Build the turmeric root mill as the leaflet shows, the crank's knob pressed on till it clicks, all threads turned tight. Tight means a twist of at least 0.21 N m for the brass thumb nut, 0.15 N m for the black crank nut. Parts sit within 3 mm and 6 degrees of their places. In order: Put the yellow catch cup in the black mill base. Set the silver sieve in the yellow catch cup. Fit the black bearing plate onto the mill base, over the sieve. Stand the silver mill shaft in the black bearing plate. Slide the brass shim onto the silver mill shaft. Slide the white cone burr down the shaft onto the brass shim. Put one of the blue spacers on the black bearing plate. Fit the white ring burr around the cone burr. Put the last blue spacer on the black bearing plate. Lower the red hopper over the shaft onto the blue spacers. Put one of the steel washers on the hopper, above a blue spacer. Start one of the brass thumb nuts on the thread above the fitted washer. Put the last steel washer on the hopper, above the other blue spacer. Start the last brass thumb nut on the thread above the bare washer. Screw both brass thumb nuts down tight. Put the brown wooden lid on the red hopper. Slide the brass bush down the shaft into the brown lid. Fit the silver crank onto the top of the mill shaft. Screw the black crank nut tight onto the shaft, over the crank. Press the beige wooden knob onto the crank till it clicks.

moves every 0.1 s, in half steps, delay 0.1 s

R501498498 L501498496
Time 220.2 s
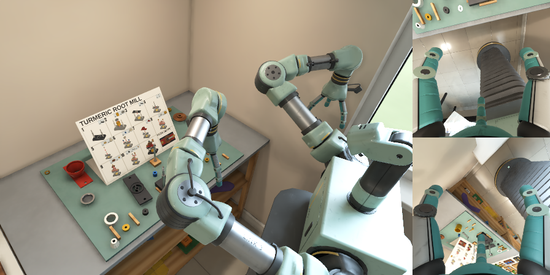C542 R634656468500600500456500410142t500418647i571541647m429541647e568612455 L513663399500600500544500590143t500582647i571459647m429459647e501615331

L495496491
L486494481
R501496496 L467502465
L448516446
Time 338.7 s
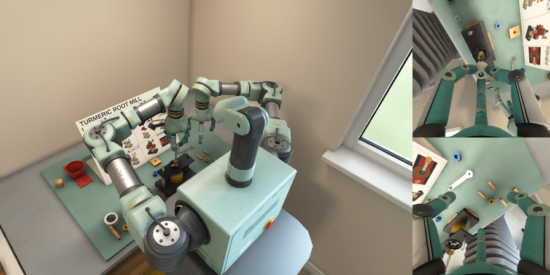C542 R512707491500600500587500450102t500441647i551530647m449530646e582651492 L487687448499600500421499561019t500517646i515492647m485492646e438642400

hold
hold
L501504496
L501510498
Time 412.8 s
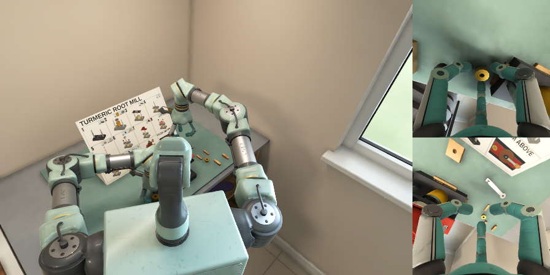C542 R491706484500600500570500572034t500475633i521512633m478513633e538640431 L467740423500600500481500598042t500529647i525485647m476486646e403672394

Lt500495500i496503500m504502500
hold
Lt500495500i496503500
Lt500495500i496502500m504502500
Lt500495500i496502500m504502500
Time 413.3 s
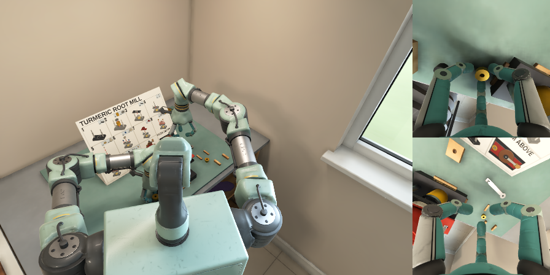C542 R491706485500600500570500572034t500475633i521512633m478513633e538640431 L467740423500600500481500598032t500523647i521488647m479488646e403672394

Lt500495500i496502500m504502500
Lt500499500i496503500m501501500
Lt500501500i496503500m499500500
Lt500499500i499500500m501501500
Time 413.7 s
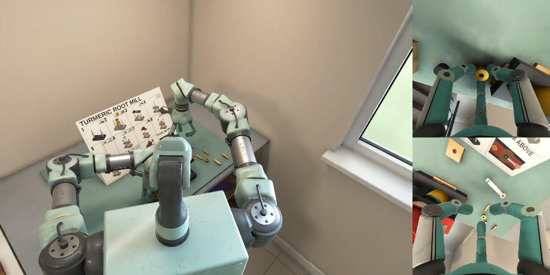C542 R491706485500600500570500572034t500475633i521512633m478513633e538640431 L467740423500600500481500598025t500520647i517490647m481489647e403672394

Lt500493497i495502497m506504497
Lt500489496i492504495m511506495
Lt500491496i491505495m511506495
L499492496i492506496
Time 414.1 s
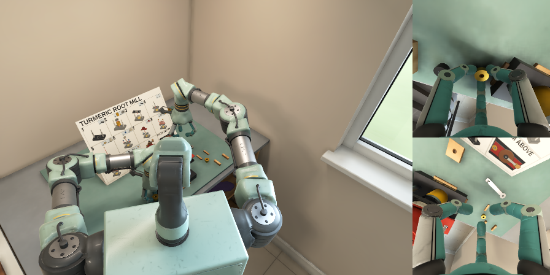C542 R491706485500600500570500572034t500475633i521512633m478513633e538640431 L467740423500600500481500598023t500518646i515490646m482489646e403672394

L498482494
L493468490
L484454482
L477432477500512500500
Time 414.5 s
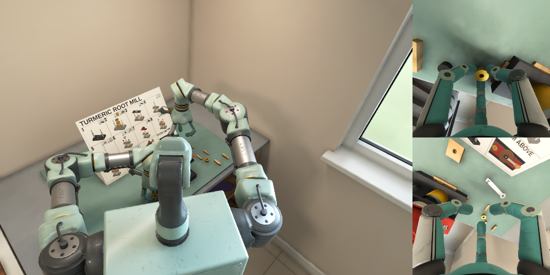C542 R491706485500600500570500572034t500475633i521512633m478513633e538640431 L466737423500600500481500598022t500518646i516491646m483489646e403671394

L480406479500534500500
L487386489500562500500t500491496i490507495m511508495
L499378498500582500500t500489495i488507494m512509493
L506388507500594500500m513510493
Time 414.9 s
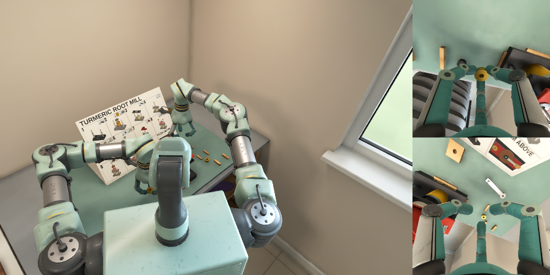C542 R491706484500600500570500572034t500475633i521512633m478513633e538640431 L463721420500600500504500600022t500518646i516491646m483489646e398660394

L511408511500600500500i488508494
L513428515500602500500
L515440517500602500500
L516446520501602502500e527452507
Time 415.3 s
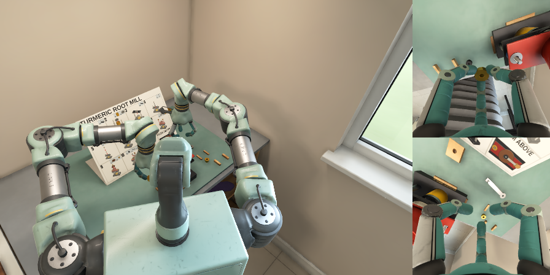C542 R491706485500600500570500572034t500475633i521512633m478513633e538640431 L465705422500600500560500580022t500518646i515491646m483490646e399643395

L519452522500602500500e529456506
L524458526500600500500e536462509
L533464536500600500500
L539472543502594499500
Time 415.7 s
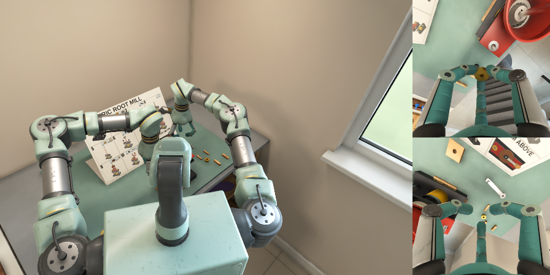C542 R491706484500600500570500572034t500475633i521512633m478513633e538640431 L468697427500600500595500531022t500518646i515491646m483490646e404634396

L540482545502584499500
L533496536502564499500
L521506523502542499500
L509508510500522500500
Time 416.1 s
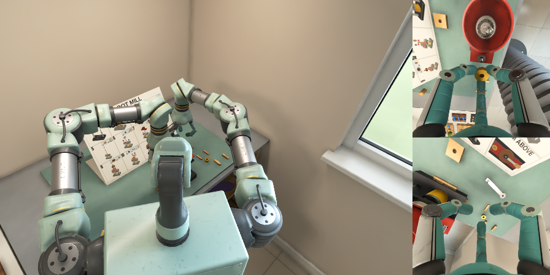C542 R491706485500600500570500572034t500475633i521512633m478513633e538640431 L475695435500600500599500484022t500518646i515491646m483490646e413629398

L502504501
hold
hold
L499498498
hold
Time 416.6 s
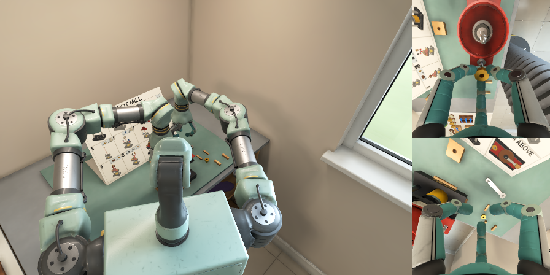C542 R491706485500600500570500572034t500475633i521512633m478513633e538640431 L475696436500600500597500478022t500518646i515491646m483490646e416630399

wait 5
L499508496i489509494m512510494
L499520496
L499528496
L501528496t500492497i494506497m508507496
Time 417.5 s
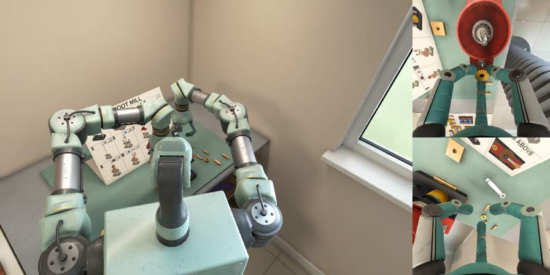C542 R491706485500600500570500572034t500475633i521512633m478513633e538640431 L475699436500600500597500478022t500519647i515491646m483490646e415631399

L501522496
L501518498
L499510498i493505496
Lt500490496i492506496m509507495
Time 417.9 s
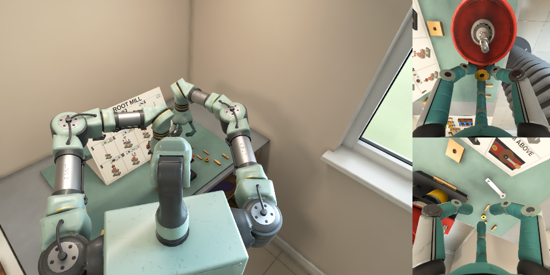C542 R491706485500600500570500572034t500475633i521512633m478513633e538640431 L475703436500600500598500478022t500519647i516492646m483490646e415634400

hold
hold
Lt500491496i493505496m508507496
hold
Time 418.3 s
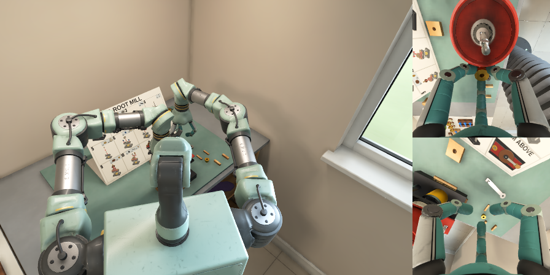C542 R491706485500600500570500572034t500475633i521512633m478513633e538640431 L475703436500600500598500478022t500519647i516492646m483490646e415635400

L501496496
hold
hold
L501500496
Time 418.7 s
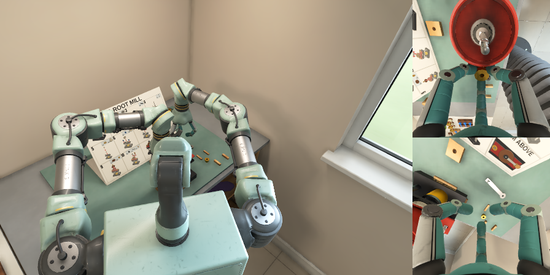C542 R491706485500600500570500572034t500475633i521512633m478513633e538640431 L475703436500600500598500478022t500519647i516491646m482490646e415635400

L501504496
L501508496
L499508496t499490496i492507496m510508495
Lt499489495i490508495m511509494
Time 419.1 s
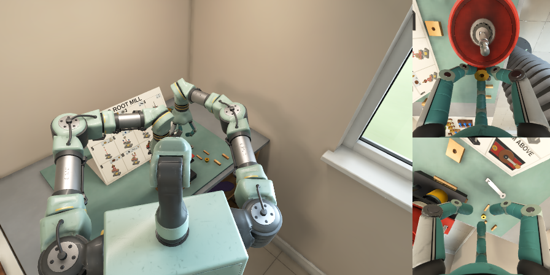C542 R491706485500600500570500572034t500475633i521512633m478513633e538640431 L475704436500600500598500478022t500518647i516491646m483490646e415635400

L501500496t499488495i489509494m512510493
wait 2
L501500496t500494497i494504497m506505497
Lt500501500i499500500m500500501
Lt500502500i501499500m499499500
Lt500503500i502499500m498499500
Lt500504500i503499500m497499500
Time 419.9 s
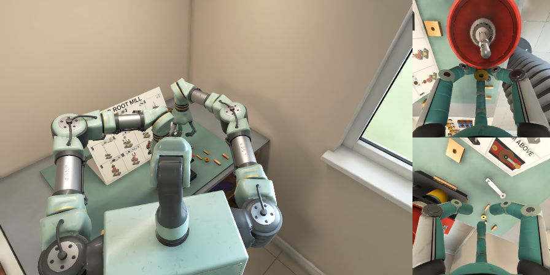C542 R491706485500600500570500572034t500475633i521512633m478513633e538640431 L475705436500600500598500478025t500519647i517490647m482488647e415636400

Lt500508500i507497500m492497500
Lt500507500i507496500m494497500
L499496498i505497500m496498500
Lm499500500
